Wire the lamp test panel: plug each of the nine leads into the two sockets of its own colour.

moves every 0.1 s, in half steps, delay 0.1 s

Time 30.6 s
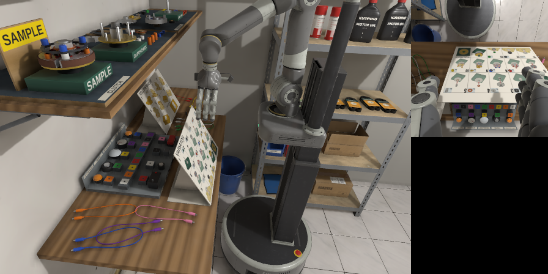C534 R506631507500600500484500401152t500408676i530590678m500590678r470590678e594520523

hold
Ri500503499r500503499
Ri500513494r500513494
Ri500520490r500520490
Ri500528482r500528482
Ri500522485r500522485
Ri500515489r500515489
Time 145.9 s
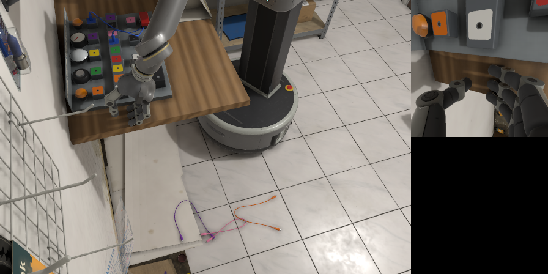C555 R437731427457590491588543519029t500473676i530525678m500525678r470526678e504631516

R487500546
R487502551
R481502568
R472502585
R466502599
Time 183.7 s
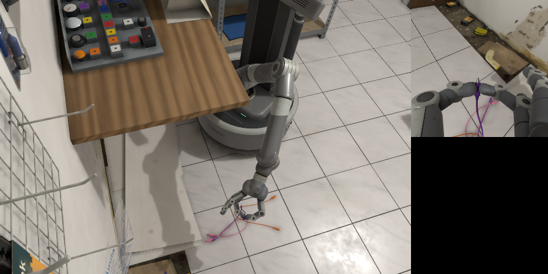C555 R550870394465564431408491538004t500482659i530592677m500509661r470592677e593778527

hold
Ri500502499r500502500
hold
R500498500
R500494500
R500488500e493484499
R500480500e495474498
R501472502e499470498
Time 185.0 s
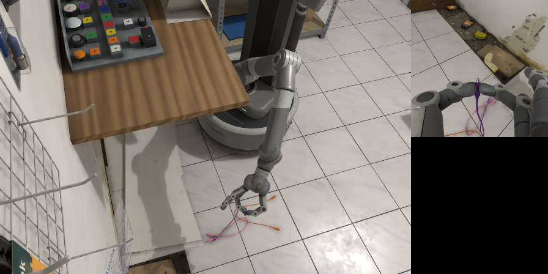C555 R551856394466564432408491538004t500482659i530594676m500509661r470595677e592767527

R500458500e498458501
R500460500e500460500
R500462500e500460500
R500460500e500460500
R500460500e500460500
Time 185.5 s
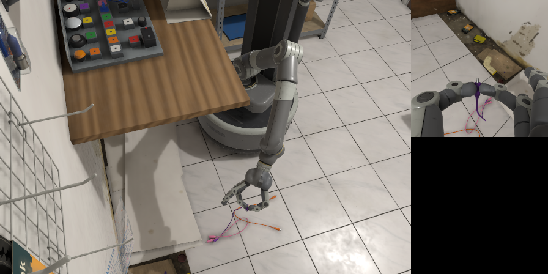C555 R551844394466564432408491538004t500482659i530594676m500509661r470595677e592755527

R500460500e500460500
R500458500e500460500
R500460500e500460500
R500462500e500460500
R498462501e502462499
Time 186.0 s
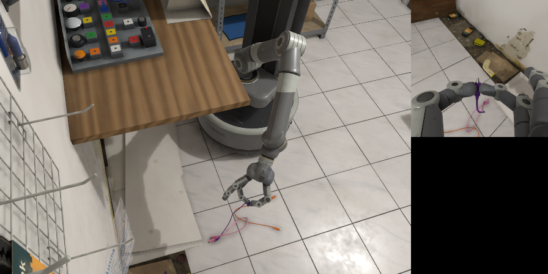C555 R551832394466564432408491538004t500482659i530594676m500510661r470595677e592741527

R498458501e501460502
R500458500e498460501
R500462500e500460500
R500462500e502460499
R500460500e500458500
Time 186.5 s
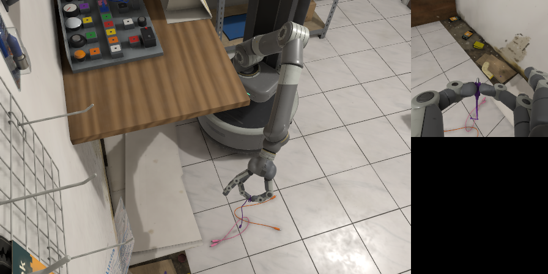C555 R550822394466564432408491538004t500482659i530594676m500510661r470595677e592732527

R500456500e498458501
R500458500e501460502
R501460502e500460500
R500460500e500460500
R500460500e500460500
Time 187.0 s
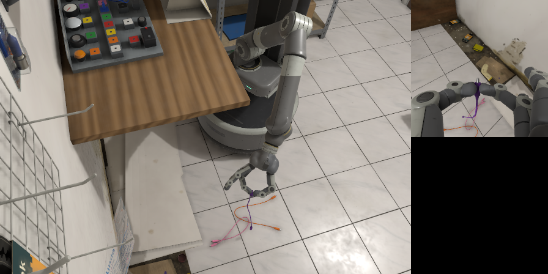C555 R550809394466564431408491538004t500482659i530594676m500510661r470595677e592719527

R500462500e500460500
R500460500e500460500
R500460500e500460500
R500460500e500460500
R500458500e500458500
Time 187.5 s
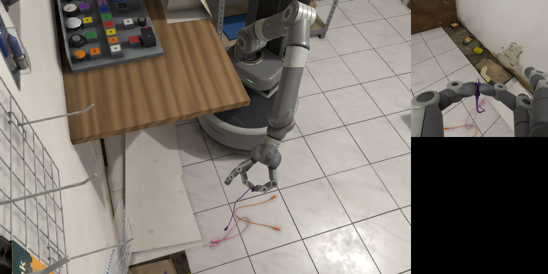C555 R550799394466564432408491538004t500482659i530594676m500510661r470595677e592708527

R500458500e500458500
R498460501e500460500
R498466501e502462499
R500472500e505466497
R502482499e505478497
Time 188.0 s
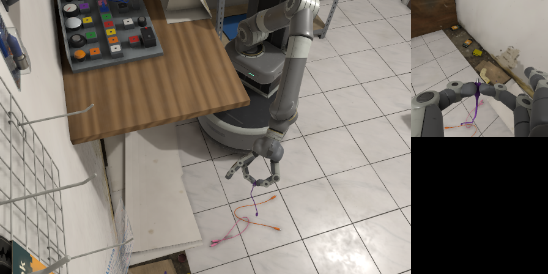C555 R550789394466564432408491538004t500482659i530594676m500510661r470595677e592697527

R501490502e502488499
Re499496503
R500496500
hold
hold
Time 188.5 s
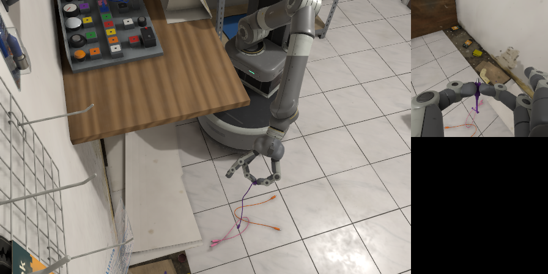C555 R551788394466564432408491538004t500482659i530594676m500510661r470595677e593696527

hold
hold
hold
hold
hold
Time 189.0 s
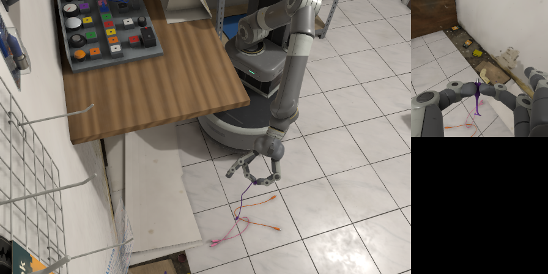C555 R551787394466564432408491538004t500482659i530594676m500510661r470595677e593696527

hold
hold
hold
hold
hold
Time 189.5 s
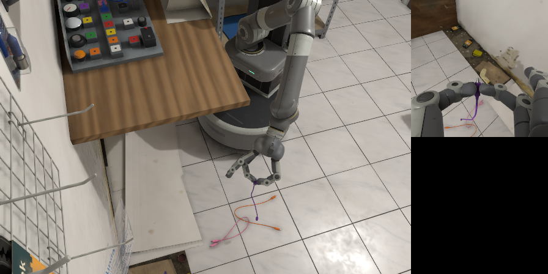C555 R551787394466564432408491538004t500482659i530594676m500510661r470595677e593696527

hold
hold
hold
hold
hold
